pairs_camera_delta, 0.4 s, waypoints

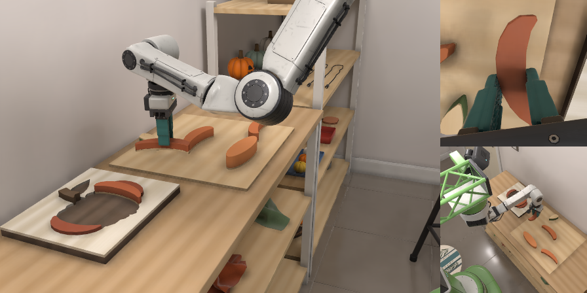R -141 -23 1211, 2 92 40, -12 40 -91, 31. Base. Camera 540, -2 -92 -39

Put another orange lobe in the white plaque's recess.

position x=-29 y=+18 z=-53 rotation rx=-0.7 ry=-29.2 rz=-12.0 grip=-31 | base forward=+0 left=+0 turn_left=+0.0
